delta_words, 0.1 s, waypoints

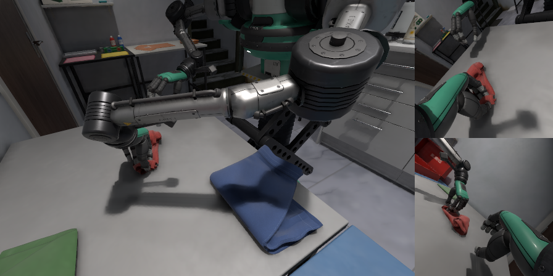R -165 262 593, -38 82 -44, -54 -58 -61, 41, tips 14 19 124, 21 74 125, 4 74 125, -13 75 122, -27 77 110. L -175 326 370, 0 100 1, 18 1 -98, 11, tips 16 -32 124, 21 -57 125, 4 -58 125, -12 -54 122, -28 -58 109. Base. Camera 487, -3 57 82, 100 5 0

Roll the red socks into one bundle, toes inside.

R near 1 open 1t500500500i500500500m500501500r500500500l500500500 L left 1 away 3 tipaway 0 close 8t499495500i500505500m500504501r500506499l500505500 B500500500
